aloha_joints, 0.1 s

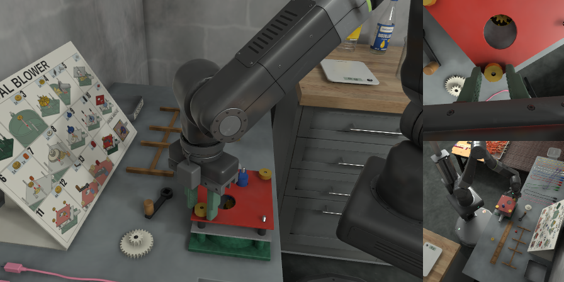R joints -54 37 95 0 48 147, 378 329 102, -1 0 -100, -100 5 1, 35. Torso joints 472. Base. Camera 145 662 514, 46 -70 -55, -82 -57 3
[-0.943, 0.648, 1.660, 0.007, 0.837, 2.560, 0.32, 0.472, 0.000, 0.000, 0.000]

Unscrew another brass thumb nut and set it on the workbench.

[-0.945, 0.648, 1.663, 0.001, 0.827, 2.558, 0.00, 0.472, 0.000, 0.000, 0.000]
